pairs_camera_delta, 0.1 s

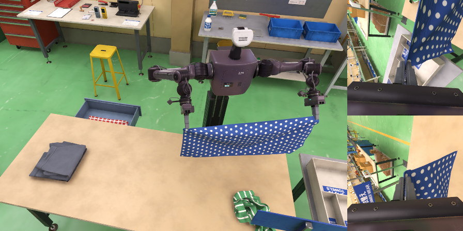R 74 62 1294, 7 100 -7, -7 7 99, 2. L 823 12 1354, 7 100 -6, -13 7 99, 2. Base. Camera 2217, 1 -70 -72

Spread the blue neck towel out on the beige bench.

R: position x=+0 y=+0 z=+0 grip=+2 | L: position x=+0 y=+0 z=+0 rotation rx=+0.0 ry=+0.1 rz=+0.0 grip=-2 | base forward=+0 left=+0 turn_left=+0.0
